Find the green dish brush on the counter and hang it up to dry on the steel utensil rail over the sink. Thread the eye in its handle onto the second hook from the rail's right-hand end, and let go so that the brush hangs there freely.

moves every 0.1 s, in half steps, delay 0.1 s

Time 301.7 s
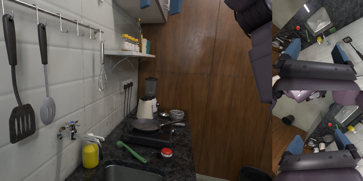C511 R625468408500600500413500450094e695465438 L517468370500600500413500450094e592465378

hold
L497514508e498508518
L492536518e495524548
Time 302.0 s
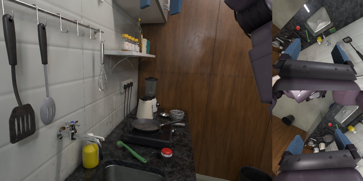C511 R625468408500600500413500450094e695465437 L517468371500600500413500450094e592465380

L487562533500498500500e492540575
L482578546
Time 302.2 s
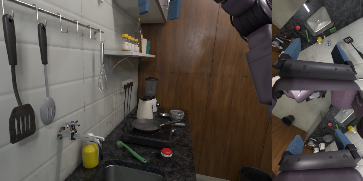C511 R625468408500600500413500450094e695465438 L516475374500600500414500450094e591469387

L482586551500496500500
L483588550500496500500
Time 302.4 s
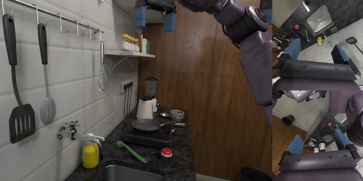C511 R625468408500600500413500450094e695465438 L514484380500600500414500448094e591474394

L483588550500494500500
L482590554500494500500e502538547
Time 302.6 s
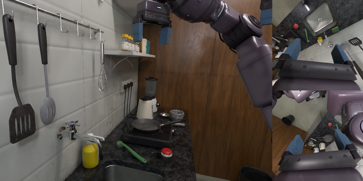C511 R626468407500600500413500450094e695465437 L512493385500600500415500447094e591478400

L483590556500494500500e502538544
L484588554500496500500e507528532
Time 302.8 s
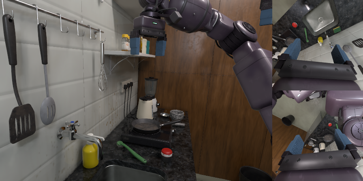C511 R625468408500600500413500450094e695465438 L510503391500600500416500445094e592482405

L486586553500494500500e508512515
L486586553500494500500e508510512
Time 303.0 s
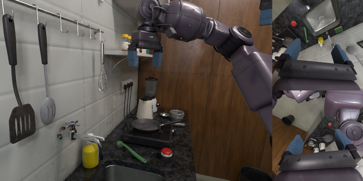C511 R625468408500600500413500450094e695465438 L508512396500600500418500443094e593484407

L487586555500494500500e503518519
L486590556500494500500e496524522
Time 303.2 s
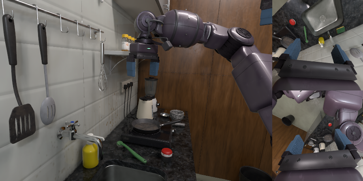C511 R626468407500600500413500450094e695465437 L507521402500600500419500442094e593486409

L489590556500494500500e494530527
L489588556500496500500e493530525
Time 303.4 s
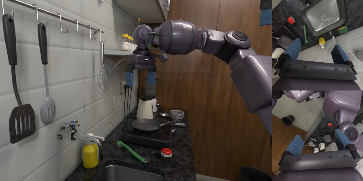C511 R625468408500600500413500450094e695465438 L505531408500600500420500440094e592489411

L492586553500494500500e490532525
L490588552500494500500e488530522
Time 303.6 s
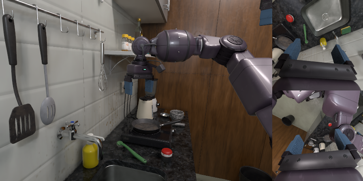C511 R625468408500600500413500450094e695465437 L504540414500600500421500438094e591492414

L492590553500494500500e485532522
L493588555499494499496e483530520
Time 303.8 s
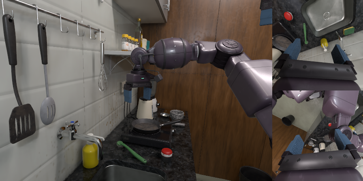C511 R625468408500600500413500450094e695465437 L503549420501600499423500437094e589495416

L496590552496494496500e481536520
L497590551493494495489e475538520
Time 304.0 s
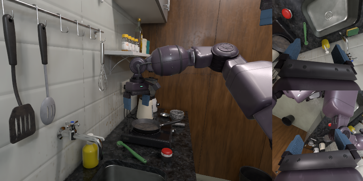C511 R626468408500600500413500450094e695465438 L503559425502600498424500435094e587499418

L499590550492492494500e472542520
L502588550492492491481e468546518
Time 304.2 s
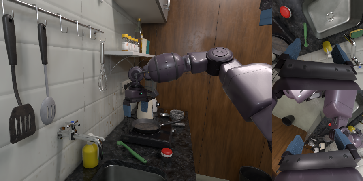C511 R625468408500600500413500450094e695465438 L503569431504600495426500433083e584504421

L505590547491492490500e466554520
L506594546489492488491e464560519
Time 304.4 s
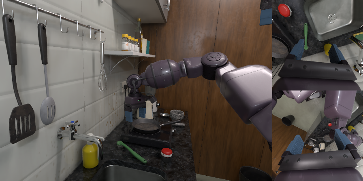C511 R626468407500600500413500450094e695465437 L503578436508599492428500431075e581509423

L506596546486492488500e464564519
L508594544488492487490e465570518
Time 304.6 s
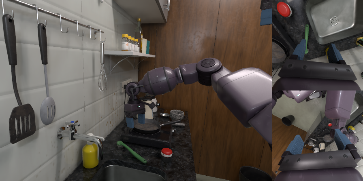C511 R625468408500600500413500450094e695465438 L504588441513598487430500428066e577516425

L515592540488492487500e471578518
L518592538487490485496e476592519
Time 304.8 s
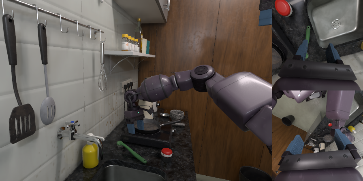C511 R625468408500600500413500450094e695465437 L505598445519597483432500426056e574524427

L522596534487488482500e482612522
L522600531487488482500e488624519
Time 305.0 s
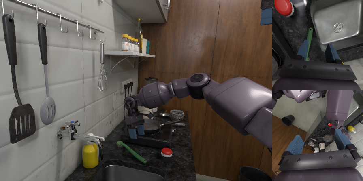C511 R626468407500600500413500450094e695465437 L507608449525594478436500424052e572536429

L521590527489492485500e494612511
L522572518493496490500e501592504
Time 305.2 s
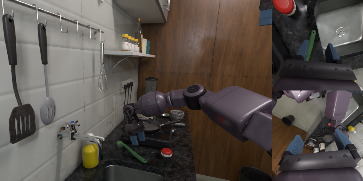C511 R625468408500600500413500450094e695465438 L509618452532592475438500421052e571549430

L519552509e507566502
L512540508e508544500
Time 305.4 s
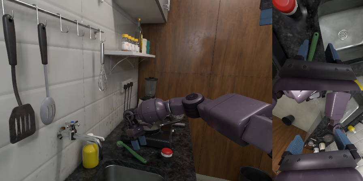C511 R626468407500600500413500450094e695465437 L512624453534591474439500421052e571556431

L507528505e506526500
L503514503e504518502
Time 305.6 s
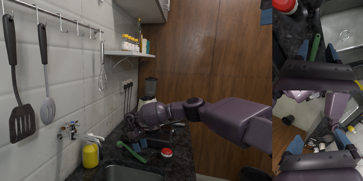C511 R625468408500600500413500450094e695465438 L512627454534591474439500421052e572559431

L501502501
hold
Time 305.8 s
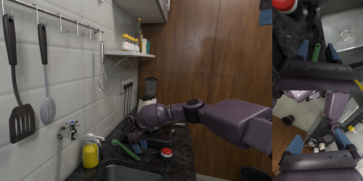C511 R625468408500600500413500450094e695465438 L513627454534591474439500421052e572560431

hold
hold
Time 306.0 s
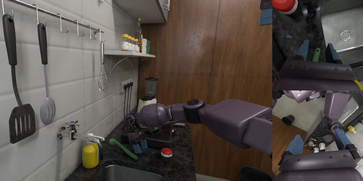C511 R625468408500600500413500450094e695465437 L513627454534591474439500421052e572560431

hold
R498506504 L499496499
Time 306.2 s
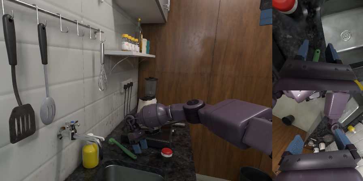C511 R625468408500600500413500450094e695465438 L513627454534591474439500421052e572560431

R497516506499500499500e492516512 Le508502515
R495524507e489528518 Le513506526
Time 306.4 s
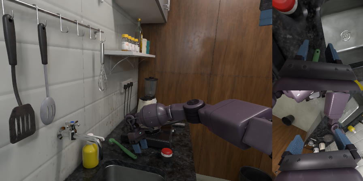C511 R625470408500600500413500450094e695466439 L512626454533591475439501421052e573560431

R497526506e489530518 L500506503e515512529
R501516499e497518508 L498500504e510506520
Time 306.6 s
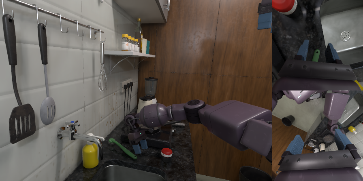C511 R624473410501600499413500450094e693469441 L512628454534591474439500421052e574562435

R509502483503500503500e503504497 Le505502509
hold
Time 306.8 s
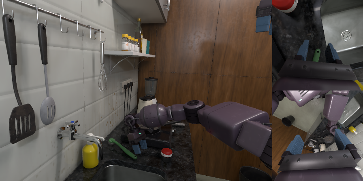C511 R625473408500600500413500450094e693470441 L512627454533591475439501421052e575562436

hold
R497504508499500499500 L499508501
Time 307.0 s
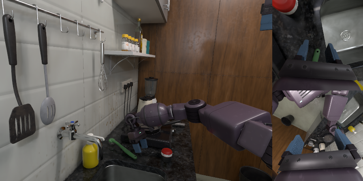C511 R626473407499600500413500450094e694470440 L513627454533591475439501421052e575562436

L499504501
hold
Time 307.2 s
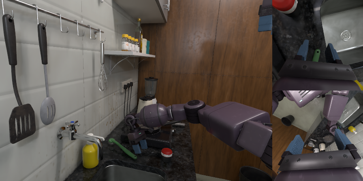C511 R625473408500600500413500450094e694470441 L512628454534591474439500421052e575562436

L496496501
L484500509
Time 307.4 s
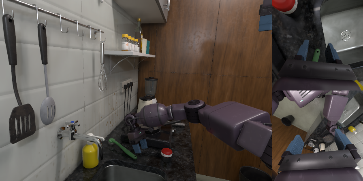C511 R626473407500600500413500450094e694470440 L512627454533591475439500421052e575562436

L469506520
L460506528500498500500
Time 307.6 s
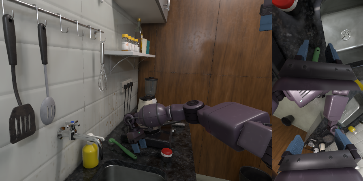C511 R625473408500600500413500450094e694470441 L509627456534591474439500421052e571563434

R500498497 L456510529500498500500
L455514527500498500500
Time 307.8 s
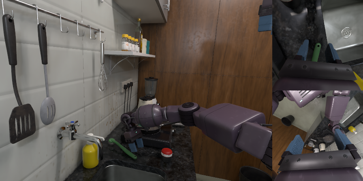C511 R626473408500600500413500450094e694470441 L505628459534591474439500421052e564566431

L459520526
L469518520500498500500
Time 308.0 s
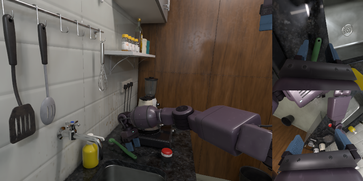C511 R625473408500600500413500450094e694470441 L500630462534590474439499420052e555570426

L481512512
L491504505
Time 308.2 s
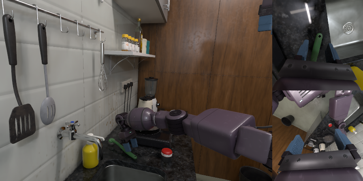C511 R625473408500600500413500450094e693470441 L498631463534590474440499420052e549573422

hold
hold
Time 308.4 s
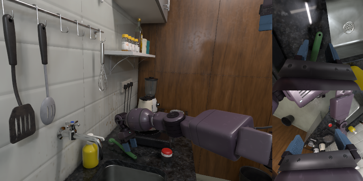C511 R625473407500600500413500450094e694470440 L498631463534590474440499420052e547573420

hold
hold
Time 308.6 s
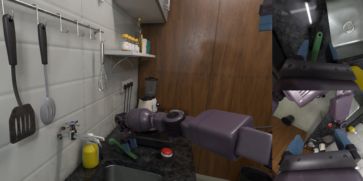C511 R625473408500600500413500450094e693470441 L498632463534590474440500420052e547573420

L500500500
L500504500
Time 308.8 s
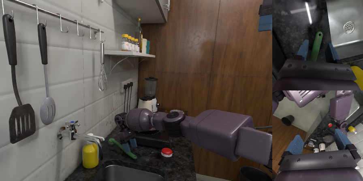C511 R625473408500600500413500450094e693470441 L498632463534591474440500420052e547573420

L500510500
L500512500500498500500
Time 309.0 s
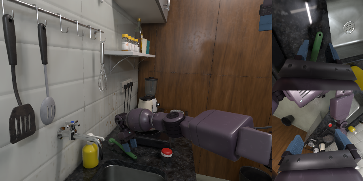C511 R625473408500600500413500450094e694470441 L498633463534591474440500420052e547574420

L499512499
L499512499501498499500
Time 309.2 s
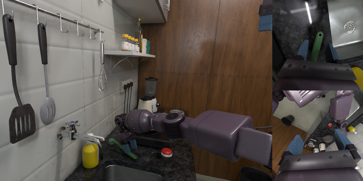C511 R625473408500600500413500450094e693470441 L498634463534591474441500420052e546575419

L500512500
L501512501
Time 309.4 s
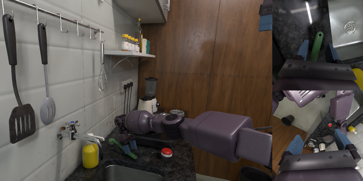C511 R625473408500600500413500450094e694470441 L498635463535590475441500419052e545576418

L500512500
L500512500
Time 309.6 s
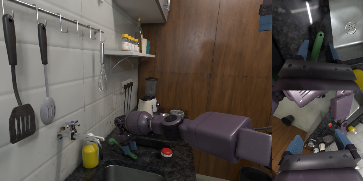C511 R625473408500600500413500450094e693470441 L498636463535590475441500419052e545577417

L499510499
L500510500
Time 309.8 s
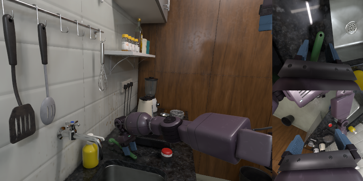C511 R625473408500600500413500450094e693470441 L498638463535590475441500419052e543578416

L500512500
L500512500e496510496
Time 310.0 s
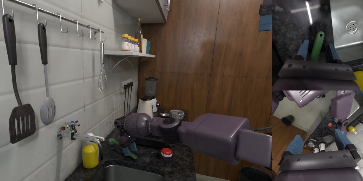C511 R625473408500600500413500450094e693470441 L498639463534591475441500419052e542579415

L500510500e499506499
L501506501e497504497
